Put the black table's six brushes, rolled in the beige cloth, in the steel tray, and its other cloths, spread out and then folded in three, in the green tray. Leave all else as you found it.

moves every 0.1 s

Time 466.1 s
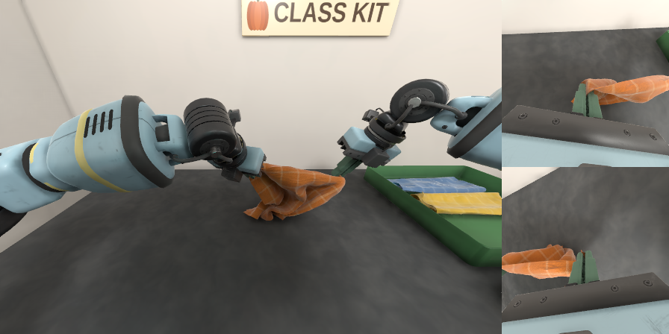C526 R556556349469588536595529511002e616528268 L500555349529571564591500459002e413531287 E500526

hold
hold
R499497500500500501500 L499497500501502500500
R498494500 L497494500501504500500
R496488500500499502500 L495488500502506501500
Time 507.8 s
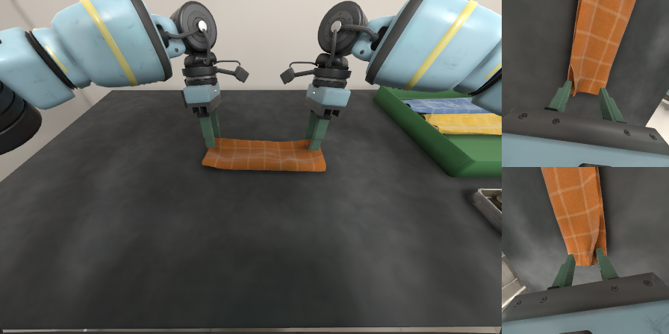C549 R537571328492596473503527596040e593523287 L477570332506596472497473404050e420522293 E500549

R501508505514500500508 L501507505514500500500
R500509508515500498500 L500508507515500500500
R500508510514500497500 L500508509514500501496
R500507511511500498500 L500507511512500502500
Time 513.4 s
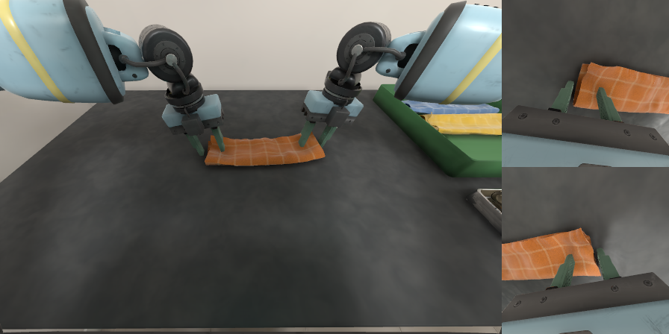C549 R539577334484599499598516509043e603520281 L475576329516599502598484508044e403514285 E500549

R500507500 L500508500
R500506500 L500506500
R500504500 L500504500
R500502500
hold
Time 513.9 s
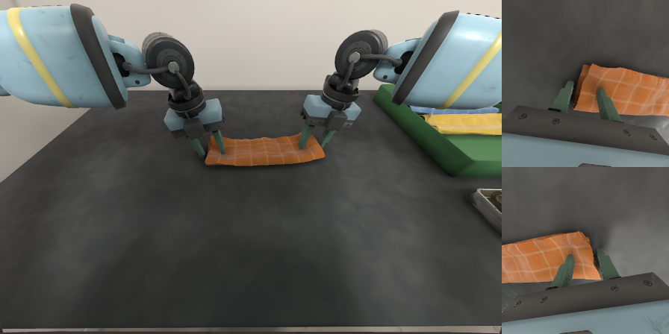C549 R540578335484599499598516509042e604522282 L475578329516599502598484508044e403515285 E500549

hold
R500502500500500500496 L500503500499499500495
hold
L501502500500500500500
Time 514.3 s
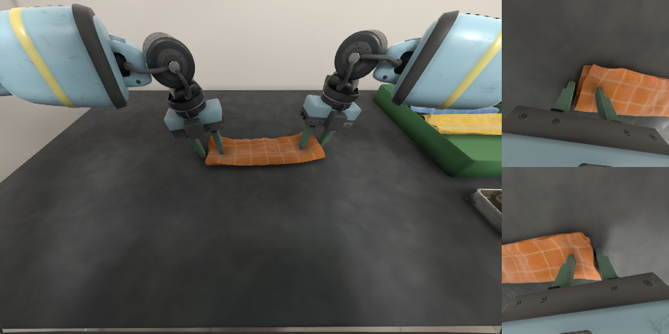C549 R540579335484599499598516509038e604521282 L475578329515599501598484509039e403515285 E500549

hold
R500502500500500500495 L501502500500500499495
hold
hold
L501502500500500500500
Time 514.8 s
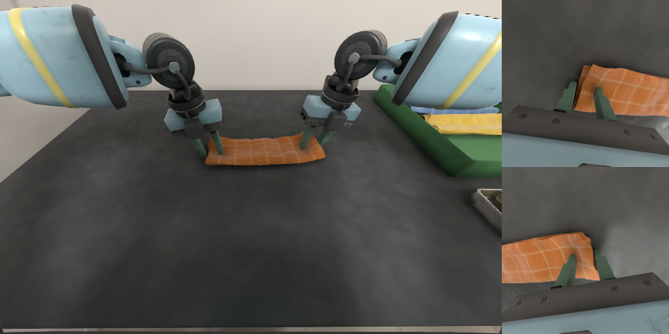C549 R540579335485599499598515509033e604521282 L475578329516599501598484509034e403515285 E500549

R500502500499500500495 L501502500500500500495
hold
hold
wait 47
R500502500500500500495 L500502500500500500494
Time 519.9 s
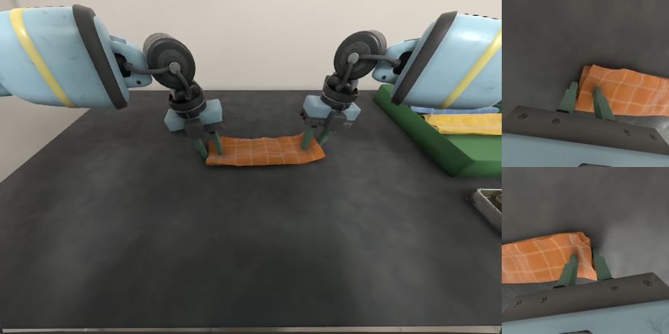C549 R540579335485599499598515509028e603522282 L475578329515599501598484509029e403515285 E500549

hold
hold
L501502500
R500501501500500501495 L501502500500500499495
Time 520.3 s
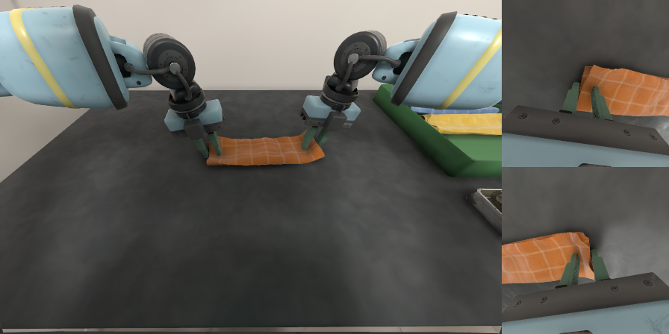C549 R540579335485599499598515509023e604522282 L475578329515599502598485509024e403515285 E500549

hold
R500501500
hold
R500502500500500500495 L500502500500500500495
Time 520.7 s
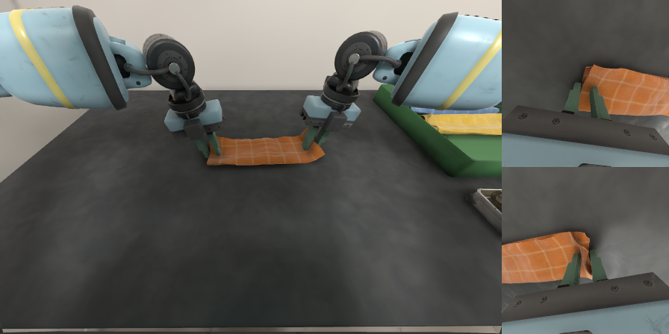C549 R540579335484599499598516509019e604522282 L475578329516599501598484509019e403515285 E500549

hold
hold
hold
R500501500500500500493 L501502501500500500493
R500501500500500500493 L501501501500500500493
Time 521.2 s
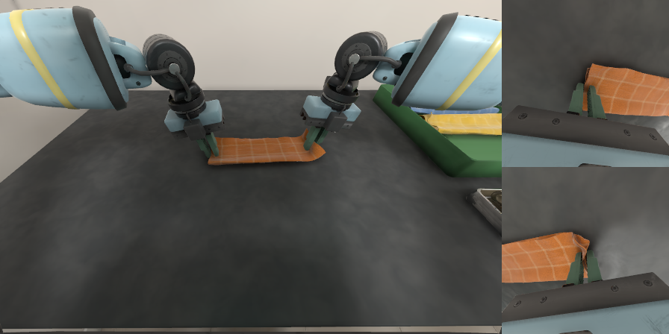C549 R539579335484599499598516509006e604522282 L475578329516599502598484509008e403515285 E500549

L500502500
hold
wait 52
R500498500 L499500500
R500494500 L499496500500501500500
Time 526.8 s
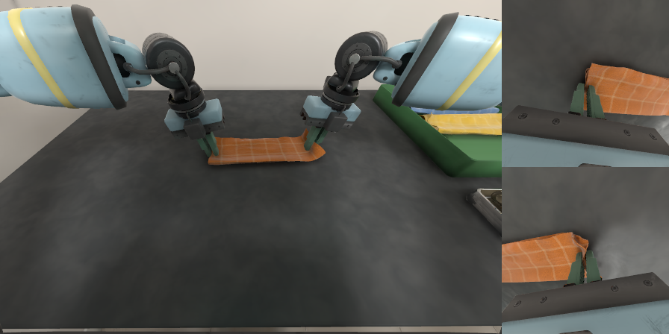C549 R540579334484599499598516509006e604522281 L475578329516599502598484509007e403515285 E500549

R500490500500500501500e500493498 L499492500500501499500
R500486499500501502495 L499487500500501499500
R500484498500501502500 L499484500500501498495
R500483497 L499482500
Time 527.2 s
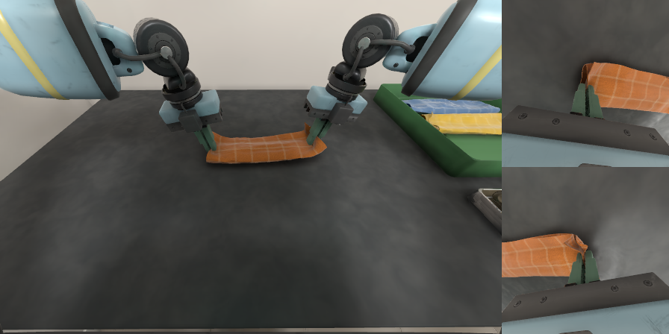C549 R539573334482598499598518508003e604519280 L475572329518598502598481507002e401514284 E500549

R500481498500501501500 L498481501501501499500
R500478497501502500500 L498479501502502500500
R500475496502503499500 L497475500502502501500
R499472495502503499500 L497472500502503501500
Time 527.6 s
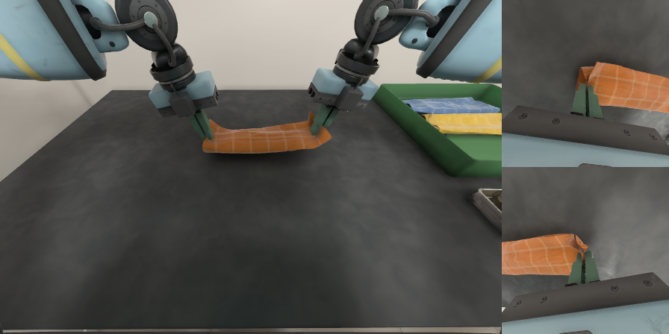C549 R539563332481598501598519506003e605515278 L474563329519598503598481505002e401510282 E500549

R499471494502503499500 L497471501502503501500
R498471494503502499500 L497471501502502501500e501494498
R499473494502502499500 L497473500502502501500e501496499
R499477495502502500500e499495498 L497477500502502501500e500497499
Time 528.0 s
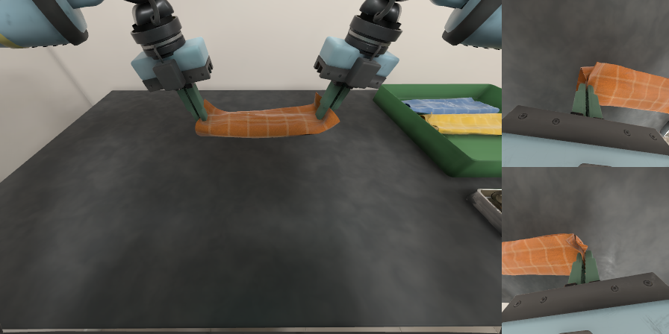C549 R538551330482598505598518503003e605509276 L473550329519598506598481500002e401507281 E500549

R499483497501502500500e499500500 L498483500501502501500e502500501
R500490498 L498489501501501501500e502502502
R500495499 L498495501
R500498500501500499500
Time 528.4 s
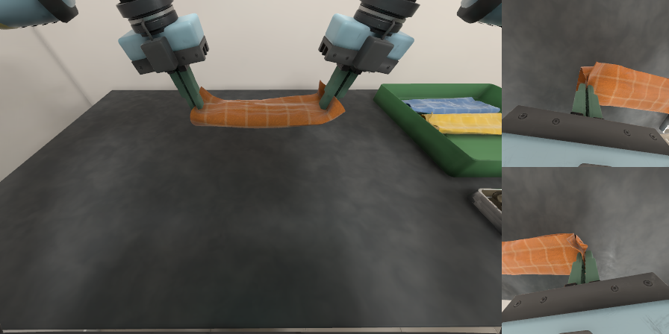C549 R538545329482598507598518501003e604508276 L473545329518598507598482498002e402507282 E500549

hold
hold
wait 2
B500498500
B500496500
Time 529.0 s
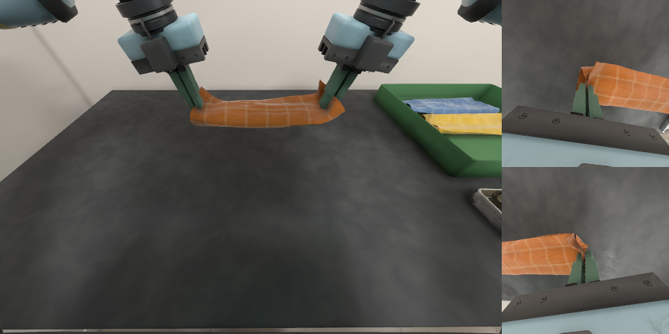C549 R538545329482598507598518501003e605508276 L473545329518598507598482498002e402507282 E500549

B500493500
B500491500
B500489500
B500487500
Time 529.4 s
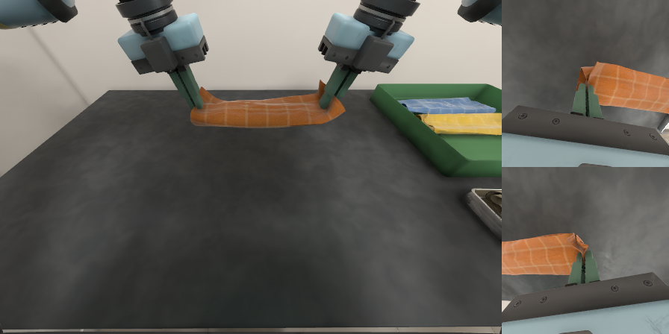C549 R537545329482598507598518501003e604508276 L473545329518598507598482498002e402507282 E500549

B500485500
B500483501
B500481501
B500479500
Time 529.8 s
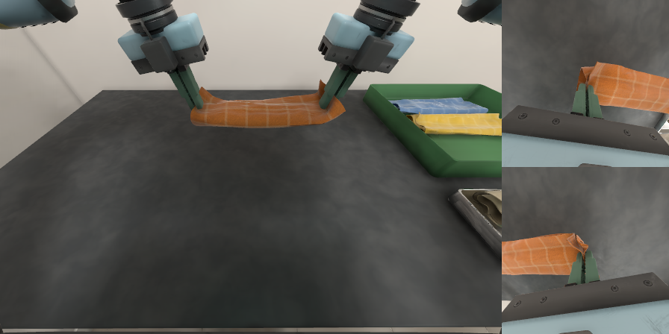C549 R537545329482598507598518501003e604508276 L473545329518598507598482498002e402507282 E500549

B500477500
B500475500
B500474500
B500472500
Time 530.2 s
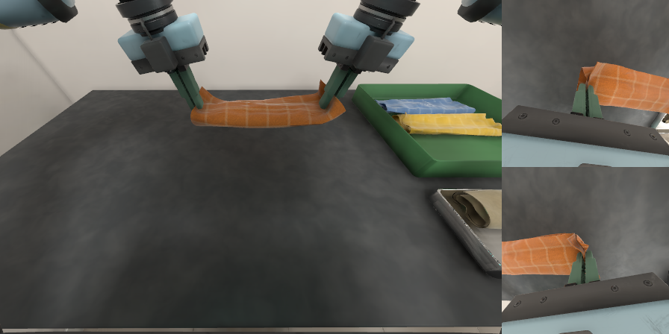C549 R537545329482598507598518501003e604508276 L473545329518598507598482498002e402507282 E500549

B500471501
B501469501
B501468500
B500466500
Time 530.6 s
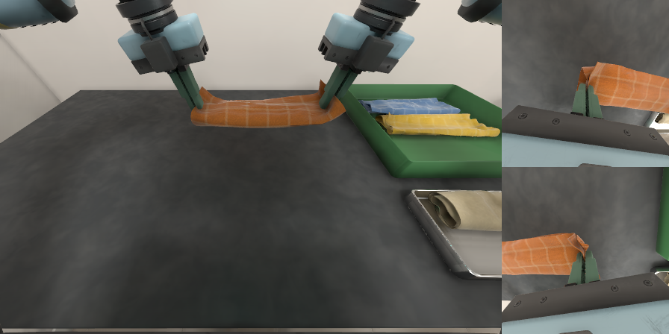C549 R537545329482598507598518501003e604508276 L473545329518598507598482498002e402507282 E500549

B500465500
B500464500
B500464500
B500463501
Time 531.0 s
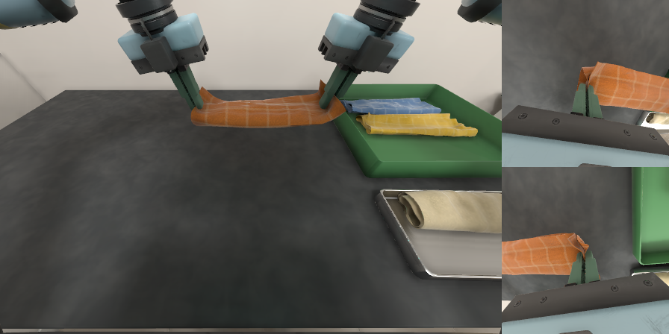C549 R537545329482598507598518501003e604508276 L473545329518598507598482498002e402507281 E500549

B500462501
B500461500
B500461500
B501460501
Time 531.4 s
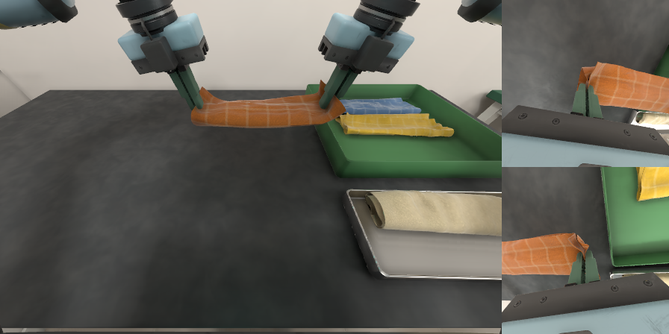C549 R537545329482598507598518501003e604508276 L473545329518598507598482498002e401507282 E500549

B501460501
B500460500
B500460500
B500460500
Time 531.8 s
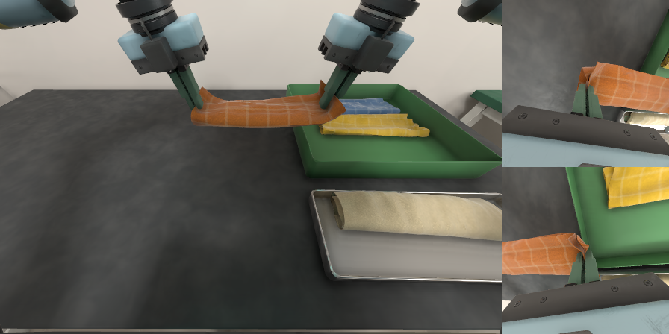C549 R537545329482598507598518501003e604508276 L473545329518598507598482498002e402507282 E500549

B500461501
B500461501
B500461500
B500462500
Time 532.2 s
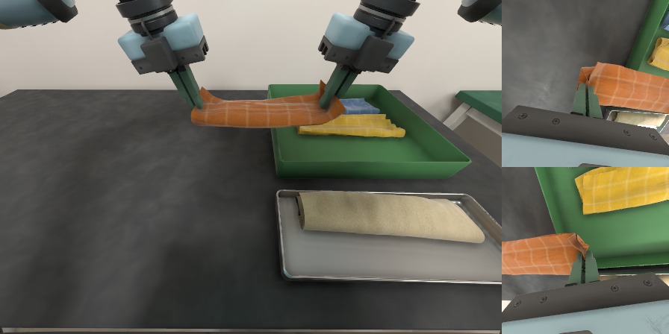C549 R537545329482598507598518501003e604508276 L473545329518598507598482498002e402507282 E500549

B500463500
B501464501
B501465501
B500466500
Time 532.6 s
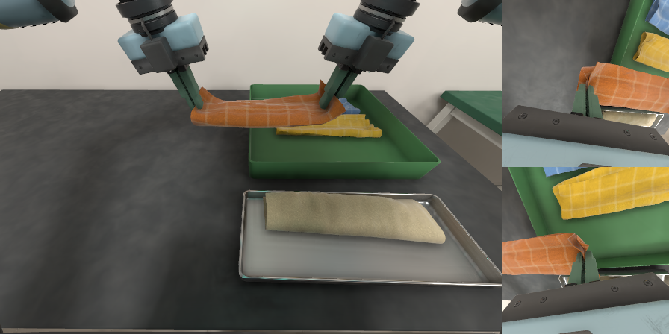C549 R537545329482598507598518501003e604508276 L473545329518598507598482498002e402507282 E500549

B500467500
B500468500
B500469500
B500471500
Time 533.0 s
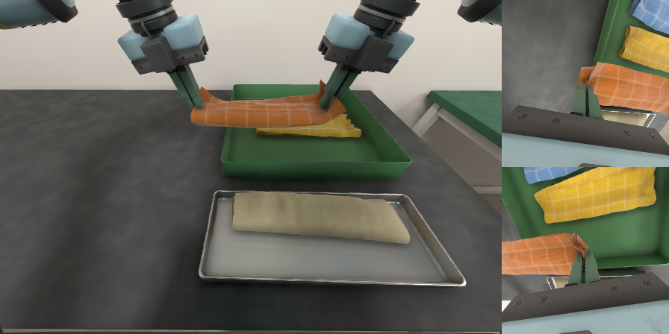C549 R537545329482598507598518501003e604508276 L473545329518598507598482498002e402507281 E500549

B500473501
B500474501
B500476500
B500478500
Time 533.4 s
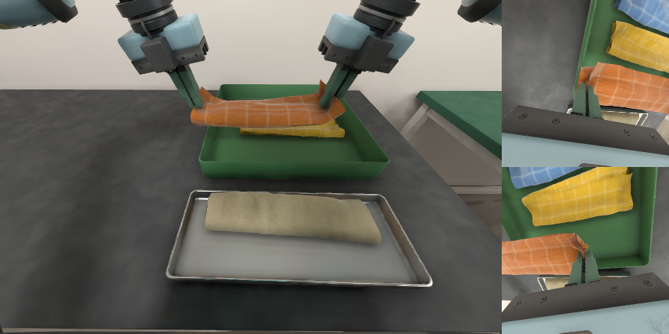C549 R537545329482598507598518501003e604508276 L473545329518598507598482498002e401507282 E500549

B500480500
B500482500
B500484500
B500486500
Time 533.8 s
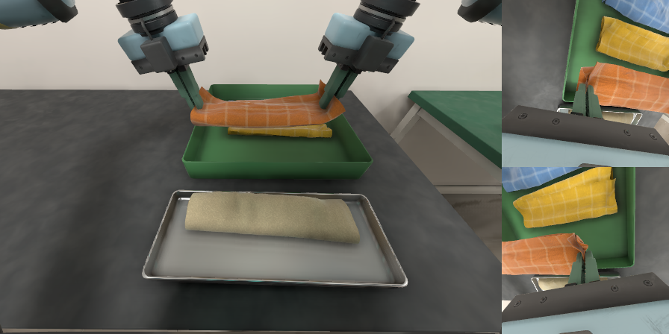C549 R537545329482598507598518501003e604508276 L473545329518598507598482498002e401507282 E500549

B500487500
B500490500
B500492500
B500494500
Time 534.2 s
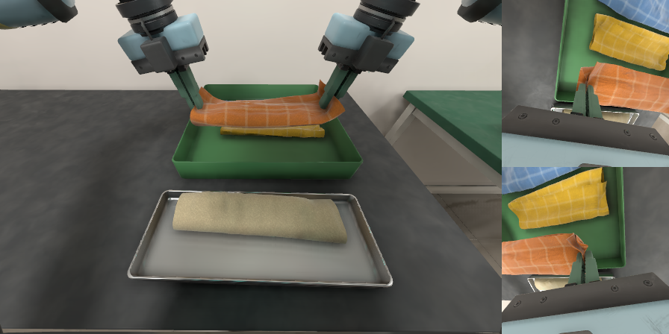C549 R537545329482598507598518501003e604508276 L473545329518598507598482498002e401507282 E500549

hold
B500499500
hold
hold
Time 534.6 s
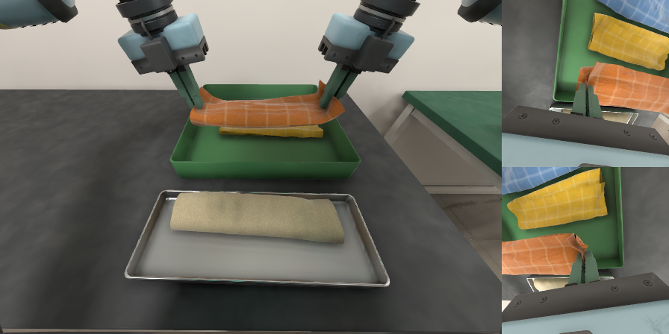C549 R537545329482598507598518501003e604508276 L473545329518598507598482498002e402507282 E500549

hold
R501504499 L501504500
R502509498499500499500 L502509499499500501500
R504516498498501499500 L502515498
R504520497498501499500 L503520499498501501500
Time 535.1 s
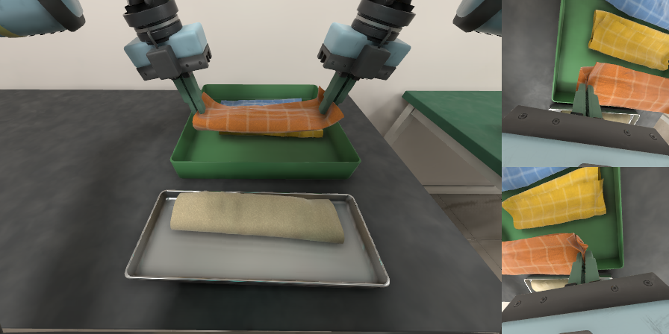C549 R538549328483598506599517500003e605509276 L474548329517598506598483498002e402509282 E500549

R504521497498501499500 L503522499498501502500
R504521498498501499500 L502521499498500502500
R503520499498500499500 L502519499498500501500
R503518499498500498500 L501517499498500501500
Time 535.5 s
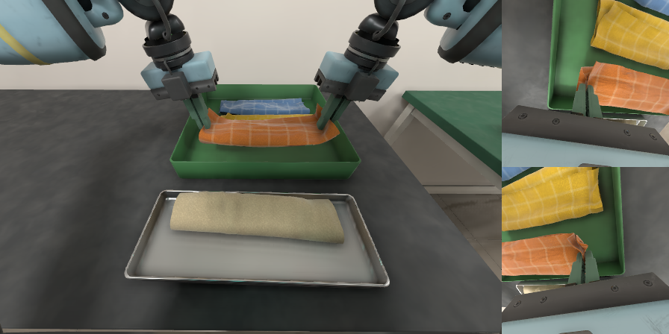C549 R539558327484599503599516499003e607513276 L475557328516599503599484498002e403512284 E500549

R502517499498500498500 L501517499498500501500
R502516500498500499500 L501517500498500501500
R502515500498500499500 L500515500
R501514500 L500514500499500501500
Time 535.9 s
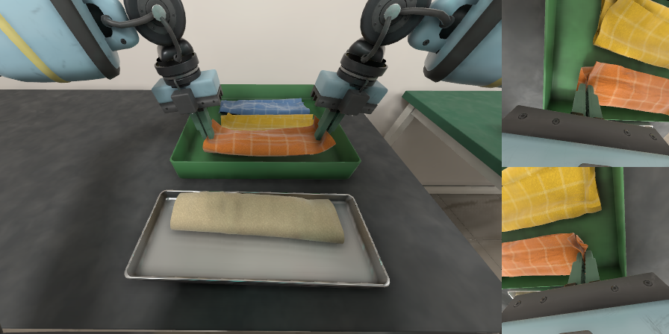C549 R540565327485599500599515499003e607516277 L475564328515599500599485498002e403516286 E500549

R501514500 L499514500
R501514500 L500514500
R501513500e501502500 L500513500
R501513500 L499513500
